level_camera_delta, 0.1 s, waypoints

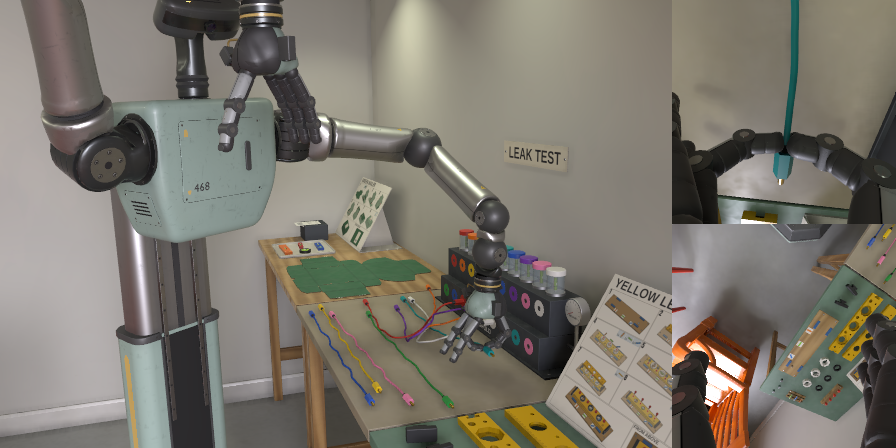R -98 45 875, 0 100 0, 67 0 75, 126, tips 0 -75 145, 23 74 147, 0 74 147, -23 74 147. L 318 576 1326, -5 100 -2, 97 6 25, 1, tips 0 11 127, 23 -88 140, 0 -7 130, -23 -85 142. Base. Camera 628, -1 20 98, 100 4 0

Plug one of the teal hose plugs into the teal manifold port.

R500500500500500500500 L500495501501500499499t500489494i500502501m500520486r500502501 B500501500
